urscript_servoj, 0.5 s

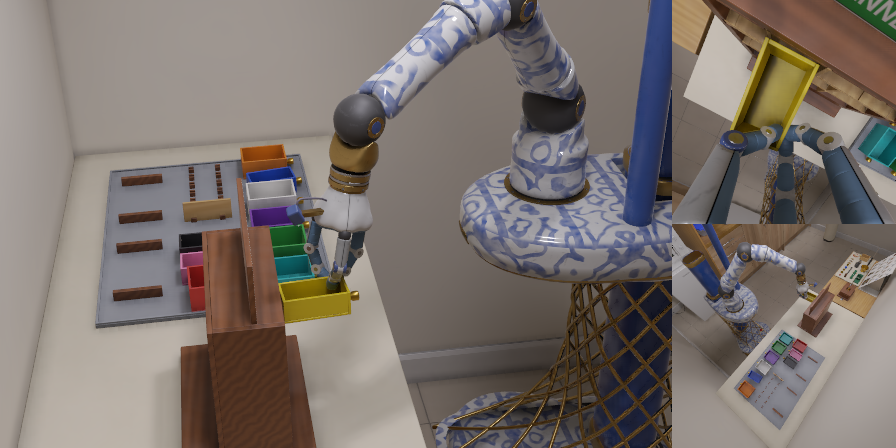R joints -51 35 -16 81 8 52 124, 511 371 1024, 20 11 -97, 1 -99 -11, 0, tips 0 -9 146, 6 4 145, -4 5 145. Torso joints 558. Base. Camera 634 1663 1871, -9 -86 -50, -99 12 -3
servoj([-0.8886, 0.6123, -0.2741, 1.4183, 0.1477, 0.9064, 2.1696])
rq_move(255)
set_thumb([0.000, -0.009, 0.146])
set_index([0.006, 0.004, 0.145])
set_middle([-0.004, 0.005, 0.145])
set_torso([0.558])
set_base([0.000, 0.000, 0.0000])

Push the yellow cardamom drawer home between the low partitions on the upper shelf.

servoj([-0.9018, 0.5929, -0.2754, 1.4506, 0.1447, 0.8930, 2.1785])
rq_move(219)
set_thumb([0.000, 0.012, 0.132])
set_index([-0.018, -0.010, 0.126])
set_middle([0.019, -0.011, 0.124])
